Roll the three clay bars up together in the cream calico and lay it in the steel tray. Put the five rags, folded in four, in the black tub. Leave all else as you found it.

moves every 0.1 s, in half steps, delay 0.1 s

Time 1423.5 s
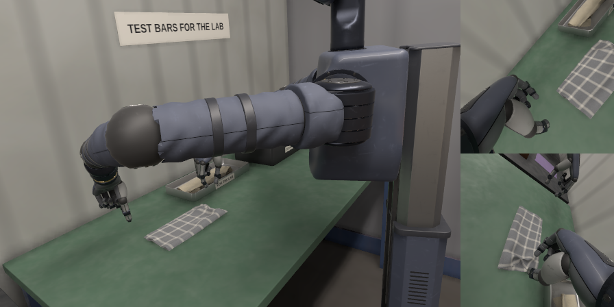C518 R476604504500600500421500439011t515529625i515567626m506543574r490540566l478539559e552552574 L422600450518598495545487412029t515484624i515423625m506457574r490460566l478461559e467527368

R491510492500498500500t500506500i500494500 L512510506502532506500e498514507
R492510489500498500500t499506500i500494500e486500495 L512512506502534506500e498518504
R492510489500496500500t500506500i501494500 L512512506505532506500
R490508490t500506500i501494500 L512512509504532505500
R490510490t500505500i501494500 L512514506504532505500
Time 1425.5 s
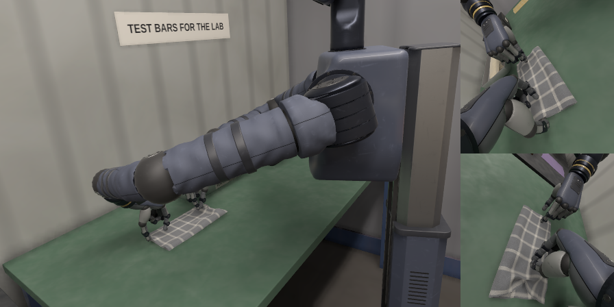C518 R465619493500600500423500436000t515543624i517554626m506544568r490541560l479540554e540561565 L437623463501600501436502423029t515484624i515423625m506457574r490460566l478461559e467552389

R500508500t500503498 L500518500
R500508500 L500514500
R500506500 L500510500
hold
hold
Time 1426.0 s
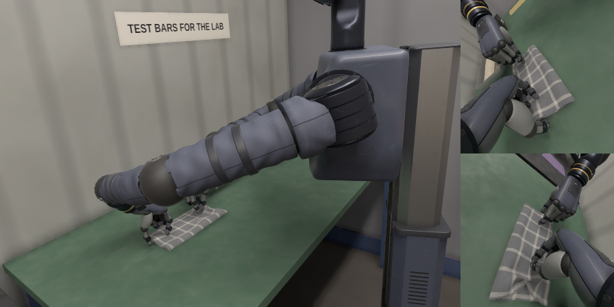C518 R465621493500600500423500436000t515542624i517554626m506544568r490541560l479540554e539562565 L438627463501600501434502425029t515484624i515423625m506457574r490460566l478461559e467554392

Lt500495500i500504500
L500508500t500494500
Li500504500
Li500504500
Ri500497499 Lt500495500i500504500
Li500505500
Lt500494500i500505500
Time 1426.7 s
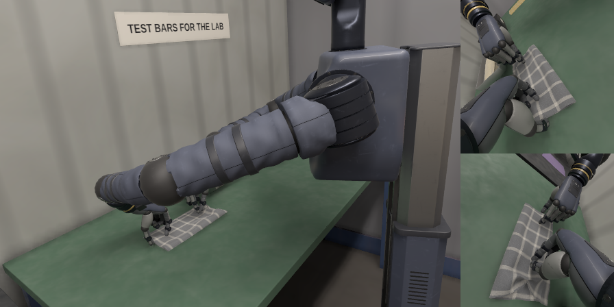C518 R465622493500600500423500436000t515542624i517554626m506544568r490541560l479540554e539562565 L438626463501600501434502425025t516482625i515427625m506457574r490460566l478461559e467554392

Li500505500
Lt500494500i500505500
Lt499493500i500505500
Li500506500
Lt499492499i500506500
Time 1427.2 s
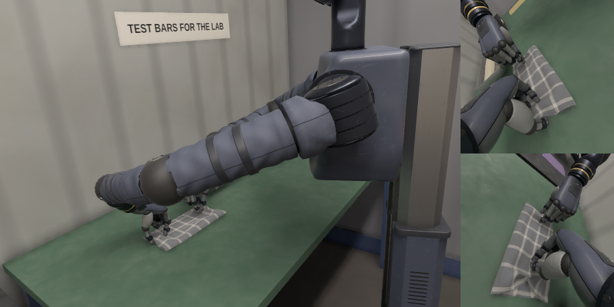C518 R465622493500600500423500436000t515542624i517554626m506543568r490541560l479540554e539562565 L438626463501600501434502425019t516478625i515432626m506457574r490460566l478461559e467554392

Lt500491499i501506500
Li501507499
Lt500495500i501507500
Lt500495500i500501500
Lt500495500
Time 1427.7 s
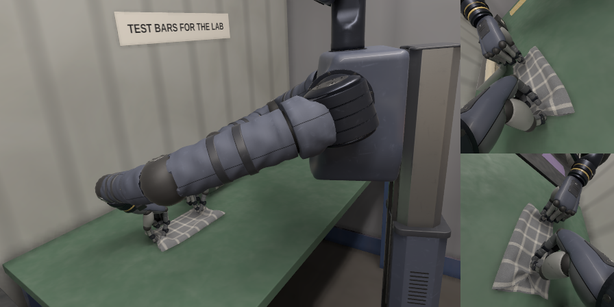C518 R465622493500600500423500436000t515542624i517554626m506543568r490541560l479540554e540562565 L438626464501600502434502425006t515470625i516440626m506457574r490460566l478461559e467554392

Ri501497499 Lt500494500
Lt500494500
Lt500493500
Lt500492499
Lt500491499
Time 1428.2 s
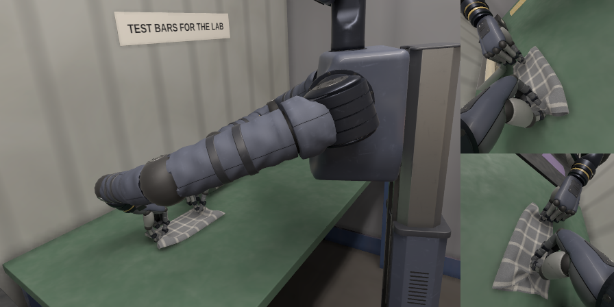C518 R465621493500600500423500436000t515542624i517554626m506543568r490541560l479540554e539562565 L438626463501600502434502425001t515464625i515438626m506457574r490460566l478461559e467554392

Lt500492499
Lt500496499i500504499
Lt501493497i501509498m500500499r500500499l501500499
Rt500503499 Lt501489495i502513496m500500497r500500497l501500497
L500510497t501487495i502514496
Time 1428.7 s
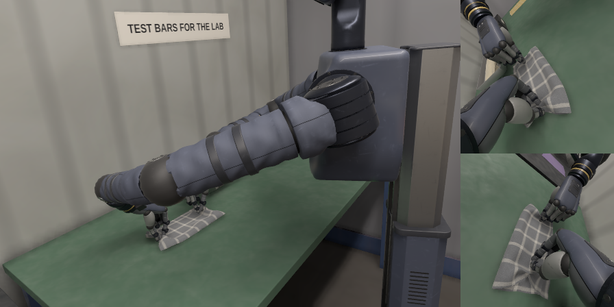C518 R465622493500600500423500436000t515542624i517554626m506543568r490541560l479540554e539562565 L438626463501600502434502425000t515459625i515439626m506457574r490460566l479461559e467554392

L500510497m500500497r500500497l501500497
L502510499m500500497r500500497
L502510499m500500497r500500497l500500498
L503510500m500500497r500500497l500500498
L504510502m500500497r500500497l500500498
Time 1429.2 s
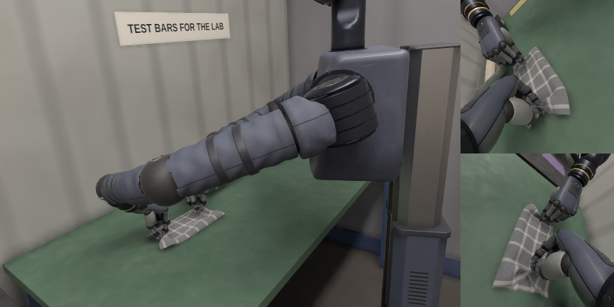C518 R465621493500600500423500436000t515542624i517554626m506543568r490541560l479540554e540562565 L438626464501600502434502425000t515459625i516441625m507456569r490460561l479460555e467554392

L505510504m500500497l500499498
L506510505m500500497r500499498l500499498
L506510505m500500497e500496503
L506510505r499499498l500499499
L506510505m500499498l500499499
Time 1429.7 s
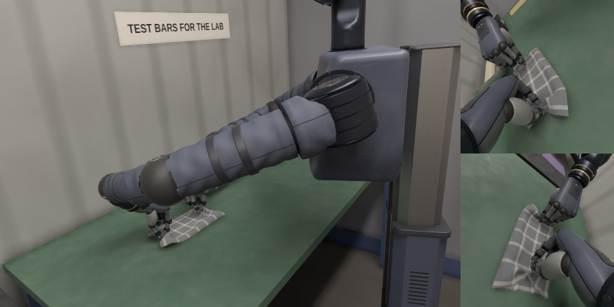C518 R465622493500600500423500436000t515542624i517554626m506543568r490541560l479540554e539562565 L439626465501600502434502425000t515459625i516442625m507456565r491459558l479459552e467554392

L506510505r500499499
L506510505r500498499
L508510504
hold
L504510502
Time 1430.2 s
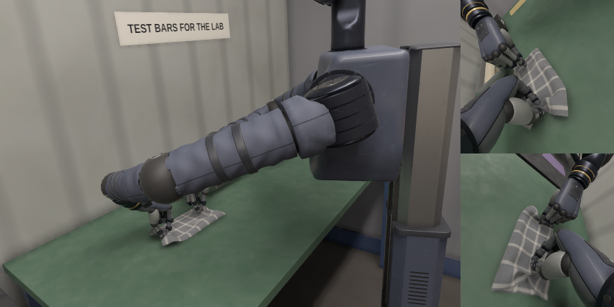C518 R465621493500600500423500436000t515542624i517554626m506543568r490541560l479540554e539562565 L440626467501600502434502425000t515459625i516442625m507455563r490457556l478458551e467553392

hold
R500502500
R500506500
R498508501
R498506501
